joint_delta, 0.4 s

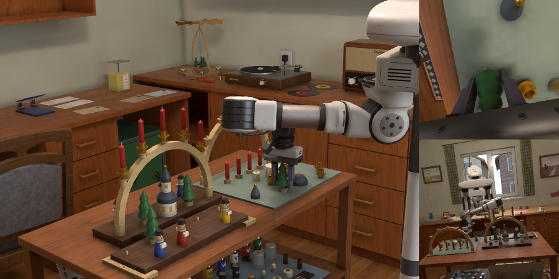R joints -37 95 102 127 93 78 0, 586 -161 36, 0 1 -100, 100 0 0, 40. Torso joints 636. Base. Camera -143 1484 706, 50 -82 -28, -86 -51 -3

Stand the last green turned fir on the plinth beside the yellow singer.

R474523464510462515520490 B500500500
